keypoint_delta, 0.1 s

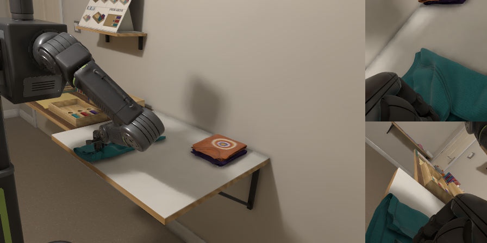R -312 561 1119, -17 94 30, -47 -34 81, 0, tips 12 36 104, 18 42 105, 2 43 107, -11 38 103, -24 40 92. L -222 555 1282, -9 99 -5, -85 -10 -52, 0, tips 11 -35 105, 18 -42 106, 2 -42 107, -11 -38 102, -23 -40 92. Base. Camera 1385, 2 35 94, 100 -7 0

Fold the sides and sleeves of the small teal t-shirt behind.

R502502498495497505494496504t507537474i496476486m503485491r500501500l500501500 L498501503500499500500499499t508457472i496526486m503515491r500500500l500500500 B500500500
